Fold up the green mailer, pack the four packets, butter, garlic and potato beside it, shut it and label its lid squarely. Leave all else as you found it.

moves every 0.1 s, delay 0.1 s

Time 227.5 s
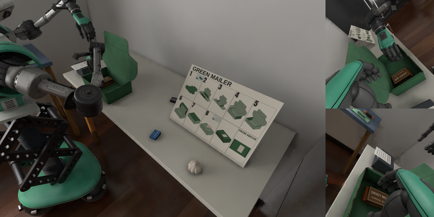C542 R403634477496600505439493579063t515508625i521586626m504586625r487586622l472588610e435604376 L383601526505600495427507569063t515492625i521414625m504414625r487414621l472412609e293595541

R500500499
R501500499
R501500499
hold
hold
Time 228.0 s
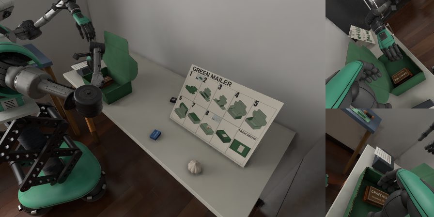C542 R403634476496600505439493579063t515508625i521586626m504586625r487586622l472588610e435604375 L383601525505600495428507569063t515492625i521414626m504414625r487414621l472412609e293595541

B500498497
B501490488
B501480476
R503501497501500501500 B501469463
B501459451
B501451441
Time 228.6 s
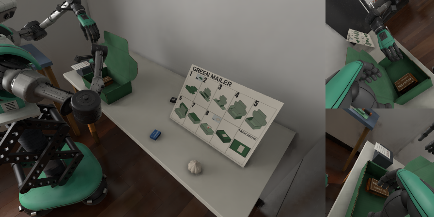C542 R414634463497600506446493584063t515508625i521586626m504586625r487586622l472588610e438604355 L398601514505600494434507574063t515492625i521414626m504414625r487414621l472412609e315595534

B500445433
B499440427
B499437423
B499437422
B500438424
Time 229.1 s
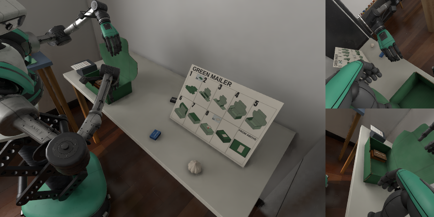C542 R442634413498600507470493595063t515508625i521586626m504586625r487586622l472588610e437604302 L440601466503600494455507589063t515492625i521414625m504414625r487414621l472412609e365595507

B500441428
B500446434
B500453443
B501461453
B501471465
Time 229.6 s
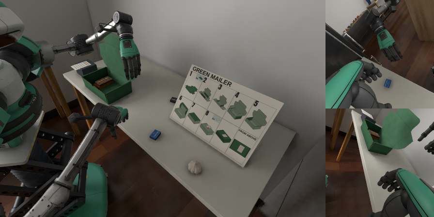C542 R456634362499600508493492599063t515508625i521586626m504586625r487586622l472588610e425604258 L467601414501600494477506597063t515492625i521414625m504414625r487414621l472412609e402595475

B501482478
hold
B504499495
B509499491
B514497485
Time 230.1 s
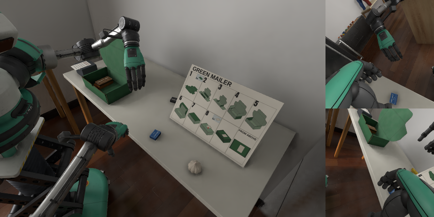C542 R458634351500600507499493600063t515508625i521586626m504586625r487586622l472588610e423604250 L471600402501600493483507598063t515492625i521414626m504414625r487414621l472412609e410595468

B519496480
B525495474
B530494468
B533494464
B536493461
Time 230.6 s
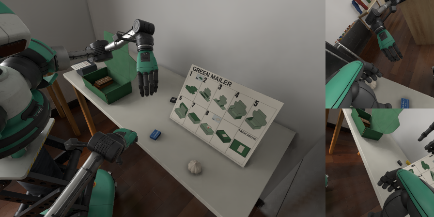C542 R470634340501600507508493599063t515508625i521586626m504586625r487586622l472588610e425604243 L488600390501600493493507599063t515492625i521414625m504414625r487414621l472412609e435595460

B538492459
B540491457
B540491456
B540491457
B539491458
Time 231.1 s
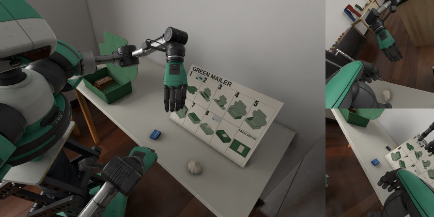C542 R487634321502600507524493597063t515508625i521586626m504586625r487586622l472588610e428604231 L513601367499600493508507599063t515492625i521414625m504414625r487414621l472412609e471595445

B537492461
B533493464
R499499500 B529494468
B525495473
B520496478
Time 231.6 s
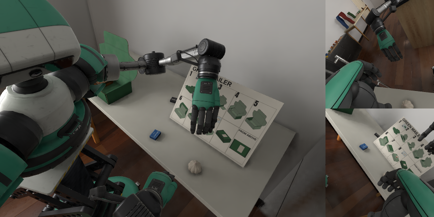C542 R499634302502600507536493593063t515508625i521586626m504586625r487586622l472588610e428604222 L531601344498600493521507598063t515492625i521414625m504414625r487414621l472412609e498595428

B515497484
B509498490
hold
hold
hold
